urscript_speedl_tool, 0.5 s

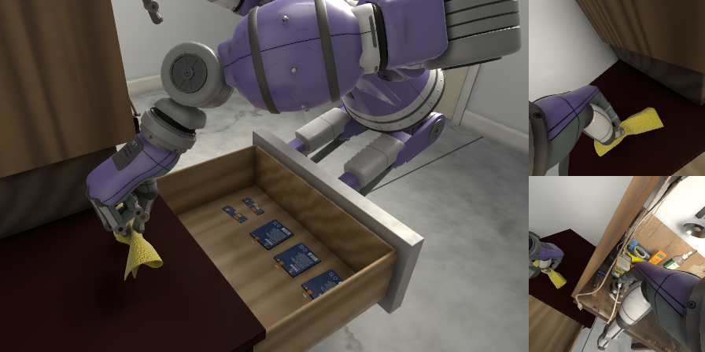R -216 155 620, 0 100 0, -82 0 -58, 96, tips 15 -12 123, 21 106 124, 4 106 125, -13 107 122. L -168 359 386, -1 100 0, 87 1 49, 0, tips 15 -39 123, 17 -53 124, 7 -45 63, -10 -43 56. Camera 577, 1 57 82, 100 -2 0

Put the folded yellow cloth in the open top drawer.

speedl(in_tool([0.000, 0.000, 0.000, 0.00, 0.00, 0.00]), a=5) # right
rq_move(0) # right
set_thumb([0.000, 0.000, 0.000]) # right
set_index([0.000, 0.000, 0.000]) # right
set_middle([0.000, 0.000, 0.000]) # right
set_ring([0.000, 0.000, 0.000]) # right
speedl(in_tool([0.002, 0.003, -0.005, 0.00, 0.00, 0.00]), a=5) # left
rq_move(255) # left
set_thumb([-0.004, 0.017, 0.010]) # left
set_index([-0.004, -0.017, 0.011]) # left
set_middle([0.000, 0.000, 0.000]) # left
set_ring([0.000, 0.000, 0.000]) # left
